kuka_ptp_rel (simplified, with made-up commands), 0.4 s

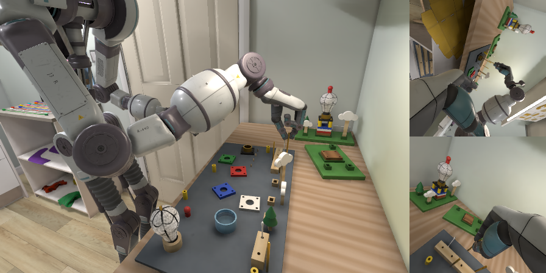R joints 41 17 -44 99 7 -81 43, 715 -1 123, 8 0 -100, 100 4 8, 0, tips 22 49 153, 25 69 154, 9 55 80. L joints -33 19 0 119 128 -44 40, 318 127 146, 30 -72 62, -69 29 66, 119, tips 21 14 152, 30 -130 154, 6 -130 154. Torso joints 564. Base. Camera 632 -689 415, -26 88 -40, 96 25 -7

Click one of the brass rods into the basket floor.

R: PTP_REL {A1 7.54, A2 -4.97, A3 0.18, A4 -14.11, A5 1.55, A6 4.82, A7 -1.80}
R: SET_middle({middle_x 0.0, middle_y 1.0, middle_z -0.8})
L: PTP_REL {A1 -0.08, A2 -0.03, A3 0.02, A4 0.06, A5 0.00, A6 -0.03, A7 -0.07}
